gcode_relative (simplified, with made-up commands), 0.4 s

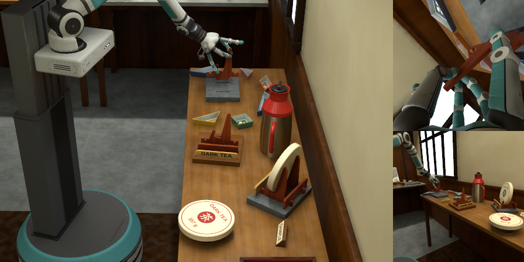R 598 540 999, 78 22 -58, -28 96 -1, 6, tips 0 -11 146, 92 -30 144, 6 9 146, -6 9 146, -95 -31 143. Base. Camera 1209 -1984 2203, -25 81 -53, 96 29 0

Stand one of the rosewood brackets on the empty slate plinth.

G91 G1 X-1.0 Y0.9 Z-6.2 A0.0 B0.0 C0.0 S6.7
